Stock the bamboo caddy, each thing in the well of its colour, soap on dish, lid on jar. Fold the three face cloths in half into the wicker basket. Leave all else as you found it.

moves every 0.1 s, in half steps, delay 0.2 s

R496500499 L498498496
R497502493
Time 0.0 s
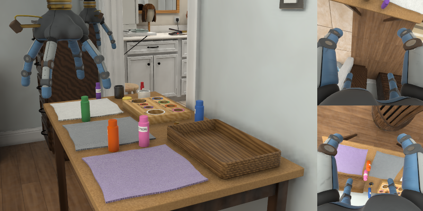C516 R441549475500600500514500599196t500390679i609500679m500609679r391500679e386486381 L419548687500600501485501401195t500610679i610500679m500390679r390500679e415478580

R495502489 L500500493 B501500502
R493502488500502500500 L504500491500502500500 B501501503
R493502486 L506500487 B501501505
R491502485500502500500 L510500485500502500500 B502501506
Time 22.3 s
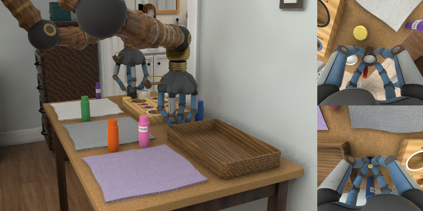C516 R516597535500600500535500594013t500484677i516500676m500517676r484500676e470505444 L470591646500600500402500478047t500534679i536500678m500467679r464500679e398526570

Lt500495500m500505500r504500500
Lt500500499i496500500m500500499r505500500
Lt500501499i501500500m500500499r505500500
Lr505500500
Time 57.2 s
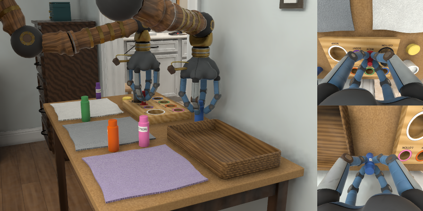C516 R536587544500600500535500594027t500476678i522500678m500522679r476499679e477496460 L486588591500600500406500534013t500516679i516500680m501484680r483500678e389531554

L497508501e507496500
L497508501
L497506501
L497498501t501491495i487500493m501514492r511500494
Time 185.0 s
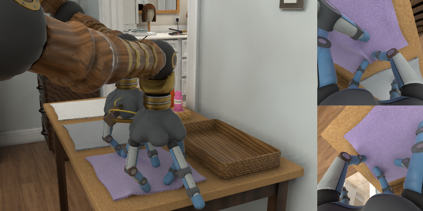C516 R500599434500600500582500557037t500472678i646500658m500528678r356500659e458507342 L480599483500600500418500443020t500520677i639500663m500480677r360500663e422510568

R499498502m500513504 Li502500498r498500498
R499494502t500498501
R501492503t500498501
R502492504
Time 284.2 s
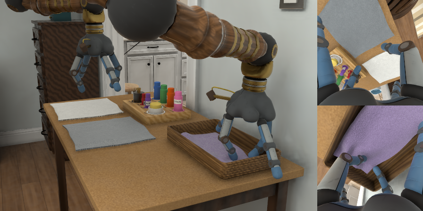C516 R558598470492600502595507531030t500476679i646500657m500525679r354500657e494502394 L448568553500600500418500442095t500557679i646500657m500443679r356500659e363493614

Rt500499500m500495500
Rt500499500m500495500
Rm500494500
R499504497m500495500
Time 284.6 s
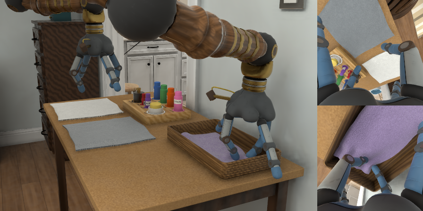C516 R558598470492600502595507531022t500478678i646500657m500519679r354500657e494502394 L448569553500600500418500442095t500557679i646500657m500443679r356500659e363493614

Rm500495500
Rm500494500
Rm500494500
Rm500494500
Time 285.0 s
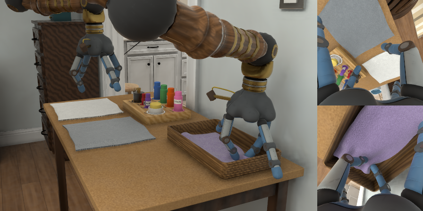C516 R558598470492600503595506531016t500478678i646500657m500514679r354500657e494502394 L448568554500600500418500442095t500557679i646500657m500443679r356500659e363493614

Rm500494500
Rm500493502
Rm500493501
Rt500502499i500500501m500495497r501500501
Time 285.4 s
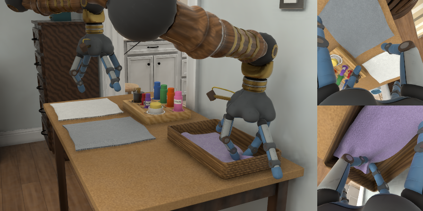C516 R558598470492600503595506531009t500478678i646500657m500506680r354500657e494502394 L448568554500600500418500442095t500557679i646500657m500443679r356500659e363493614

Rt500508496i498500503m500488491r505500504
Rt500514493i493500506m500482486r507500506
Rt500513494m500481487r508500506
R498500499i492500506m500482487r508500506
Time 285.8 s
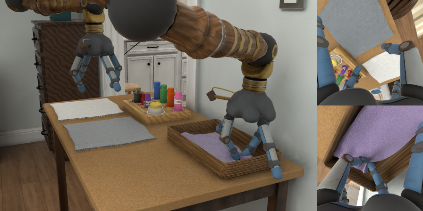C516 R558599470493600503595506531002t500480677i644500660m500502678r358500661e494502394 L448569554500600500418500442095t500557679i646500657m500443679r356500659e363493614

Ri492500506r508500506
R501502498t500511494i492500506r508500505
Ri492500505r508500505
Ri492500505r508500505
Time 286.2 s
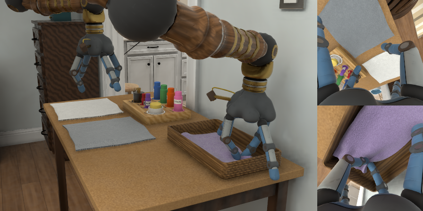C516 R558599471493600503595506531002t500482677i634500667m500502678r367500668e494502395 L448568553500600500418500442095t500557679i646500657m500443679r356500659e363493614

R501500498i492500505r508500505
Ri492500505r509500505
Ri491500505r508500504
R501500498r506500503
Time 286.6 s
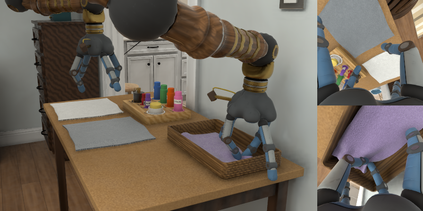C516 R559599471493600503595506531001t500482677i625500673m500502678r377500674e494502395 L448568553500600500418500442095t500557679i646500657m500443679r356500659e363493614

Rr505500502
R498500499i497500501
Ri497500501
hold
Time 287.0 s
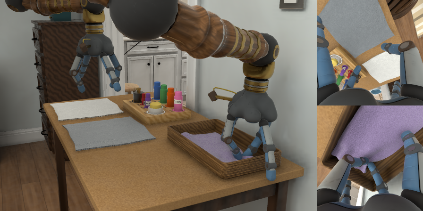C516 R559599471493600503595506530001t500482677i617500676m500502678r384500677e494502395 L448568553500600500418500442095t500557679i646500657m500443679r356500659e363493614

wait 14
R500500500
hold
R504500501501500498500
R506500502
R507500504501500498500
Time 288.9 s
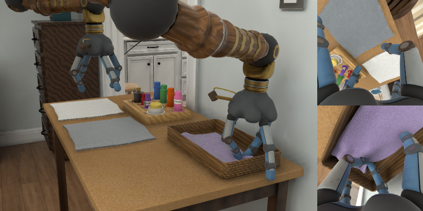C516 R559599471493600503595506530001t500482677i616500677m500502678r385500677e494502396 L448568553500600500418500442095t500557679i646500657m500443679r356500659e363493614

R508500505502500497500
R507500504
R507500504
R507500504501500496500
